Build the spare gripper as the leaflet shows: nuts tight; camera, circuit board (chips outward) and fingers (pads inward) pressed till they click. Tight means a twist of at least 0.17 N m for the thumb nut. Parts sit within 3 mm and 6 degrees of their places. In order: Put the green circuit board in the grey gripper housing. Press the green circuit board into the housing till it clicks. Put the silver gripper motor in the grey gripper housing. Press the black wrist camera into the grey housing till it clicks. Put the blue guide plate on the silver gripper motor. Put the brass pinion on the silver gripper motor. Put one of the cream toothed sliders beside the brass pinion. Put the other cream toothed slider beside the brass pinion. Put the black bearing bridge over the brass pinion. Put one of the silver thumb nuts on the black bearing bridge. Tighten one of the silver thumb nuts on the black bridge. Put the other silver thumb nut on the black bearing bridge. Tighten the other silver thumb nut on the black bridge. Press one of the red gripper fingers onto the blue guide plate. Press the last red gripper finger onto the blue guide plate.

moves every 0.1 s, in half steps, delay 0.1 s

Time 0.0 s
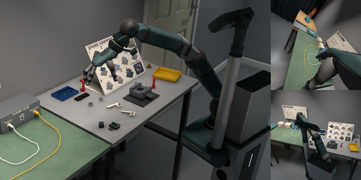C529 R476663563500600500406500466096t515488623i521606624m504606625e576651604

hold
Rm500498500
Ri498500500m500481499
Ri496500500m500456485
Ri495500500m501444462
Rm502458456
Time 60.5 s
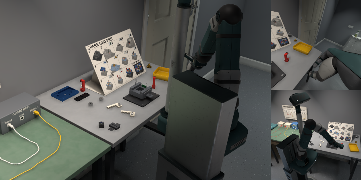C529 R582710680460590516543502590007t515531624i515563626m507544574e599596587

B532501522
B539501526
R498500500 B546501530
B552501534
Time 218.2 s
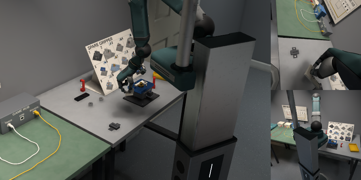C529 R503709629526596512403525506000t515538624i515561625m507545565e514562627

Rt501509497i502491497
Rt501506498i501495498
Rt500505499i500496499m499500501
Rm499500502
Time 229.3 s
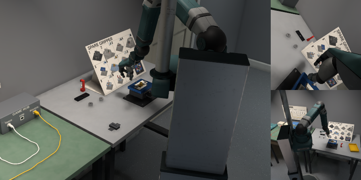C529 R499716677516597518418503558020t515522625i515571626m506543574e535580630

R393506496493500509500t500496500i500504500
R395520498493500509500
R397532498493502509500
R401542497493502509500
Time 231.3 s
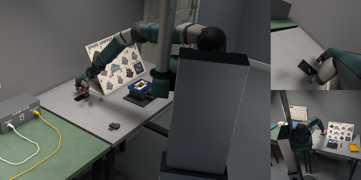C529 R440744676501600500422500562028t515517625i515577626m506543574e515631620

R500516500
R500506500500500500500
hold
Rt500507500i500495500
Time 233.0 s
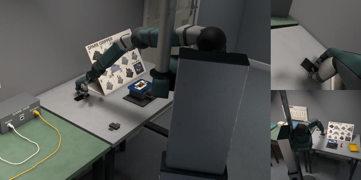C529 R440748675500600500422500563013t515528624i515568625m506543571e516636619

Rm500500497
hold
Rm500500497
R502502500498502500500
R502502502493512505500
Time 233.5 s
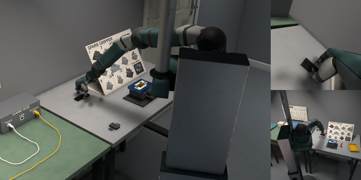C529 R440748675500600500422500563013t515528624i515568625m506543567e516636619

R504502503488522510500m500501498
R506502503486528514500
R506504503485530516500
R506504503485530518500m500501498
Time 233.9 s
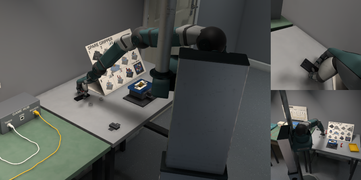C529 R440748675493600494431500572013t514528624i515568625m506544564e516636620

R504504501485530518500
R504504501487528518500
R506506501489528521500
R506506501488528523500
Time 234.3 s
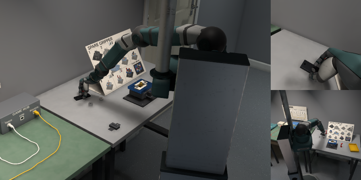C529 R440748676479597487447500585014t513528624i515568625m506545562e517634621

R506506499488528523500
R504508499490526523500t504509498
R504508499490524525500
R506508499492524527500
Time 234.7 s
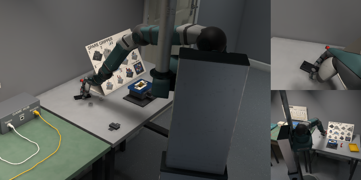C529 R441748676462591485464500593014t514528624i515568625m506545562e517633621

R506508499492524527500
R506508499494522527500
R506508499494518527500t500507499i501492499
R504506499495512517500t500502500i500498500
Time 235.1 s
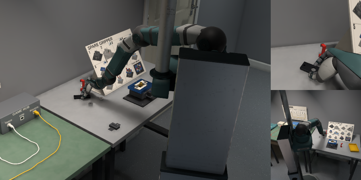C529 R441748676443581488480500598014t516528624i515568625m506545562e518635622

Rt500499500i500501500
Rt500497500i500504500
Rt500496500i500506500
Rt499490500i499511500m500499505
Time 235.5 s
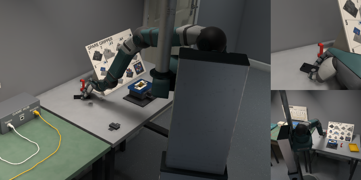C529 R441748676436576490485500599016t516525625i515568625m506545562e518636621

Rt499489499i500512500m500498507
Rt498489499i499512500m500498508
Rm500500506
Ri499506500m500501505
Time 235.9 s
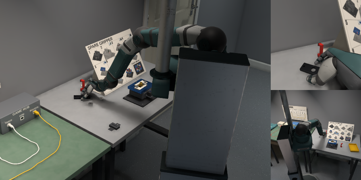C529 R441748676436576490485501599030t516516624i516578625m506543569e518636621

Rt499500500i499501500
Rt500506500i500497500
Rt500511500i500492500m500500497
Ri500491500
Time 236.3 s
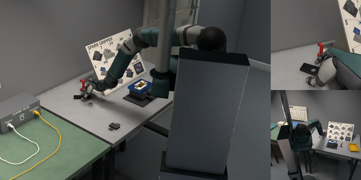C529 R441748676436576490485500599034t515514624i515580625m506544574e518636621

hold
Ri500494499m500500497
Rt499500500i500498500m500500497
Rt500498500i500501500m500500497
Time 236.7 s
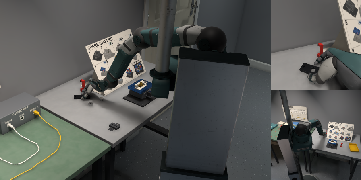C529 R441748676436576490485500599020t516523624i516573625m506544570e518636622

R500502498499502504500t499496500m500500499
R500502498499504506500t500502500i500498500m500500501
R500502498t500509499i500493499
Rt500515497i501487497m500500499
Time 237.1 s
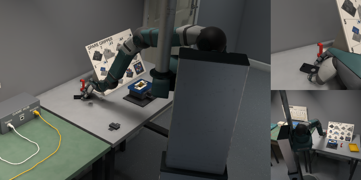C529 R441748676434575491487501599021t516522624i516572625m506544568e518637621

Rt500516497i501485497m500500497
Rt500511498i501489498
Rt500506499i501494499m500500497
R500500500t500507498i501493498
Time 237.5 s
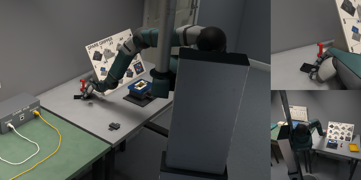C529 R441748675434574491487501599013t516528624i516568625m506544566e518637621

R500490500t500509498i501491498m500501498
R500476500t500507498i500492498m500501498
R498466500t500504499i500496499
R500468498
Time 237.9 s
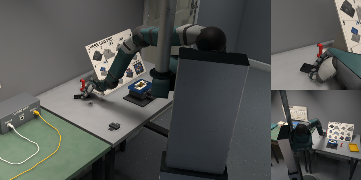C529 R441746675434575491487501599014t515528624i516568625m506545563e518634622

R500480500t501506499i501494499
Rt501508498i501492498
Rt501510498i501490498
R498500498500500502500t501511497i501489497
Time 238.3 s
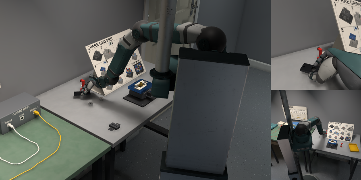C529 R441742675434575491487501599014t515527624i515568625m506545563e517630622

Rt501513497i502487497
Rt501514496
Rt501515496i502485496
R502498500
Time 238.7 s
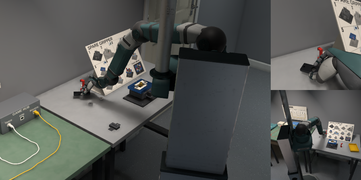C529 R441742675433574491487501599013t515528624i516568625m506545563e517630622

hold
R500494500
R500476500
R502452500
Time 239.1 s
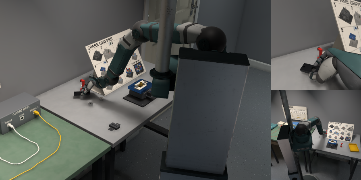C529 R441742675433574491487501599013t515528624i515567625m506545563e517629622

R511432494
R521422483
R535422471
R544428462
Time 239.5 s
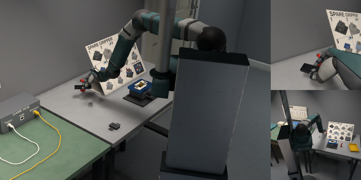C529 R443729674433574491487500599013t515528624i515567625m506545563e516615623

R549436457
R549440459500500500500
R544448462
R535458469
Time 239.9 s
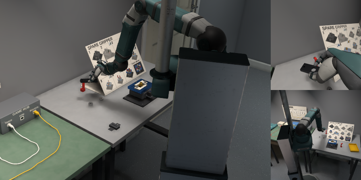C529 R453715666433574492488500599013t515528624i515567625m506545563e518596622

R519476481
R505490493498500500500
hold
R498500498
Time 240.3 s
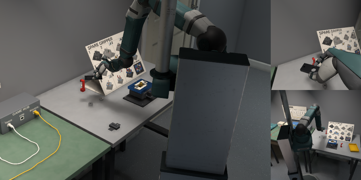C529 R458710662433574492488500599013t515528624i515567625m506545563e520589621

hold
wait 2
R500500498
hold
hold
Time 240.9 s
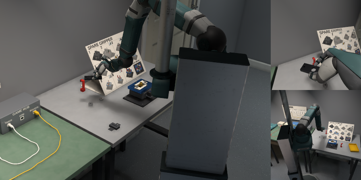C529 R458710662433574491488501599013t515528624i515567625m506545563e520589620

hold
B500500497
B500500486
B500500470
R504500503 B500500455
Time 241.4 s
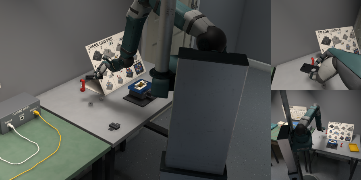C529 R461710665433574493490501600013t515528624i515567625m506545563e521589621

B500500443
B500500433
R502498500 B500500426
B500500424
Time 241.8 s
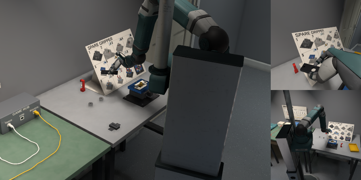C529 R482710683433574504508501600013t515528624i515567625m506545563e532589630

B500500426
B500500431
B500500440
R500500500 B500500451
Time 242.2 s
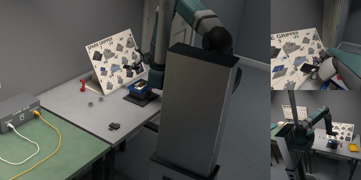C529 R512710701435574518528501596013t515528624i515567625m506545563e550589638

R500500500 B500500465
R498500500 B500500481
B497500494
R498500498 B489500500
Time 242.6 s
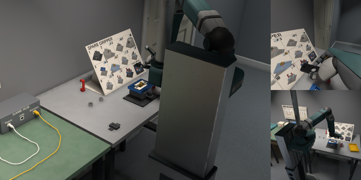C529 R525710706437574524536501593013t515528624i515567625m506545563e559589640

R498498498 B477500501
B465500502
B454500502
B445500501
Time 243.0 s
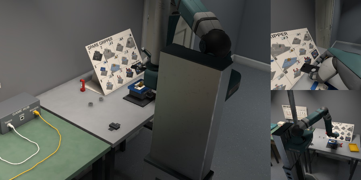C529 R517710697437574523536501593013t515528624i515567625m506545563e554589633

B438500501
B434500501
B432500501
B433500501
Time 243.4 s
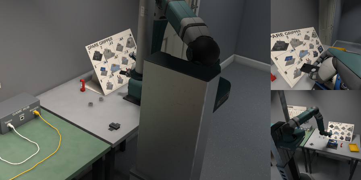C529 R502710676437574523536501593013t515528624i515567625m506545563e539589613

B436500501
B442500501
R502500500 B450500501
B460500501
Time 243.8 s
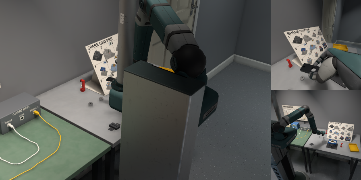C529 R486710655437574523536501593013t515528624i515567625m506545563e523589592

B471500500
B483500500
hold
hold
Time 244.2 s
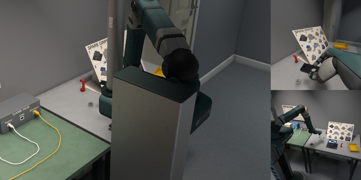C529 R480710646437574523535501593013t515528624i515567625m506545563e515589581

hold
hold
hold
hold
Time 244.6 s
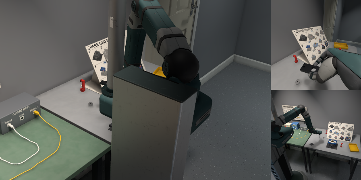C529 R480710647437574523535501594013t515528624i515567625m506545563e515589581

hold
R513482510500502500500
R527466522500506500500
R550470544502510498500
